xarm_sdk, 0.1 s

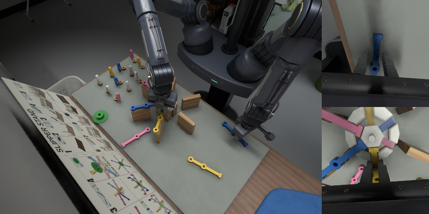R 494 10 118, 0 0 -100, -46 89 0, 10. L 315 311 27, -1 0 -100, 98 -20 -1, 30. Base. Camera 814 332 817, -39 -41 -83, -70 71 -2
right.set_servo_cartesian([494.0, 9.7, 118.2, 179.9, 0.0, -152.8])
right.set_gripper_position(80)
left.set_servo_cartesian([314.5, 310.6, 26.7, -179.6, -0.2, 78.3])
left.set_gripper_position(235)
base.move(0.0, 0.0, 0.0)

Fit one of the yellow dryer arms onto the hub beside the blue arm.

right.set_servo_cartesian([493.7, 9.9, 117.5, 179.7, -0.3, -152.8])
right.set_gripper_position(235)
left.set_servo_cartesian([315.0, 310.9, 26.9, -179.7, -0.2, 78.3])
left.set_gripper_position(3)
